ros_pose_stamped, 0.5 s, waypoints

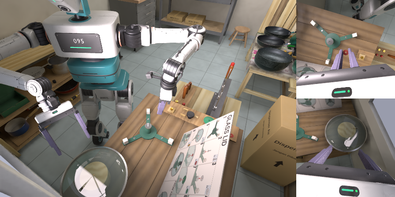R 517 32 120, 41 38 -83, 68 -74 0, 110. L 305 388 107, -2 -14 -99, -100 6 1, 22. Base. Camera 834 355 716, -70 -4 -71, -5 100 0
right_pose: {position: {x: 0.5172, y: 0.0322, z: 0.1196}, orientation: {x: -0.892, y: -0.346, z: -0.272, w: 0.107}}
right_gripper: {position: 0.1100}
left_pose: {position: {x: 0.3055, y: 0.3876, z: 0.1069}, orientation: {x: 0.683, y: -0.727, z: 0.044, w: 0.053}}
left_gripper: {position: 0.0218}
base: {forward: 0.0000, left: 0.0000, turn_left: 0.000}

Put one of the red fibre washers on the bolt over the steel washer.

right_pose: {position: {x: 0.5172, y: 0.0322, z: 0.1196}, orientation: {x: -0.891, y: -0.346, z: -0.272, w: 0.107}}
left_pose: {position: {x: 0.3684, y: 0.3307, z: 0.1054}, orientation: {x: 0.629, y: -0.774, z: 0.044, w: 0.055}}
left_gripper: {position: 0.0198}
